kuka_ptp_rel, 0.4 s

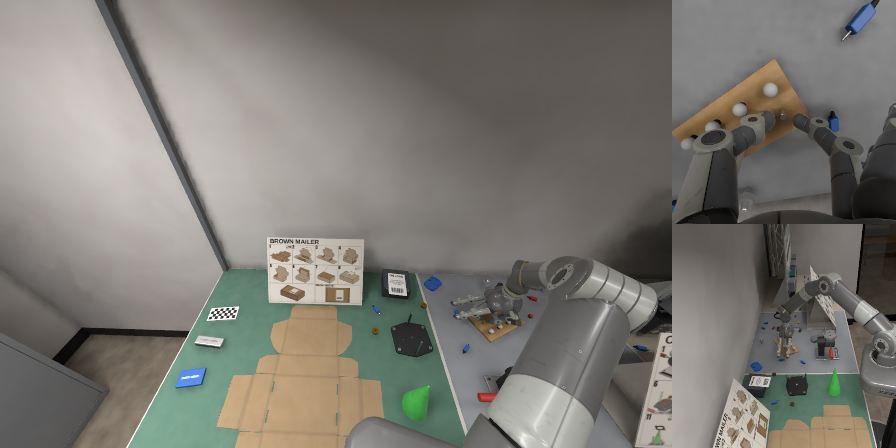R joints 31 60 9 76 -21 55 -131, 652 -266 52, -1 7 -100, -7 99 7, 21, tips 0 -24 176, 30 124 157, 0 21 178, -30 124 157. Torso joints 849. Base. Camera 23 181 910, 75 22 -62, 28 -96 0

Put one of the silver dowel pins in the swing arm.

PTP_REL {A1 -0.02, A2 0.97, A3 -0.02, A4 -0.39, A5 0.06, A6 -0.68, A7 0.22}
GRIP(21.5)
